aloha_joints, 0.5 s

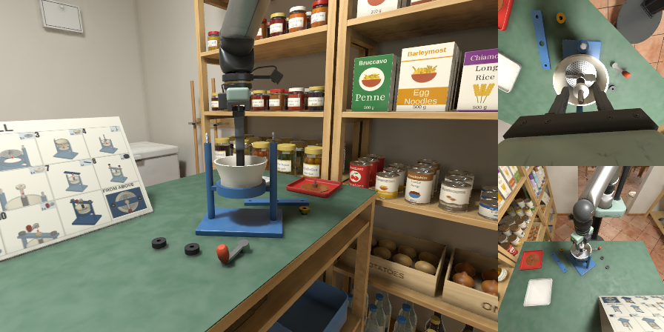R joints 12 39 -18 77 12 66 -74, 593 -240 205, -1 0 -100, -68 73 0, 46. Torso joints 579. Base. Camera 166 212 292, 65 -73 -22, -75 -66 -2
[0.213, 0.675, -0.310, 1.353, 0.203, 1.149, -1.289, 0.42, 0.579, 0.000, 0.000, 0.000]

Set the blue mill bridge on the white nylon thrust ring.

[0.216, 0.644, -0.312, 1.298, 0.189, 1.232, -1.279, 0.42, 0.579, 0.000, 0.000, 0.000]
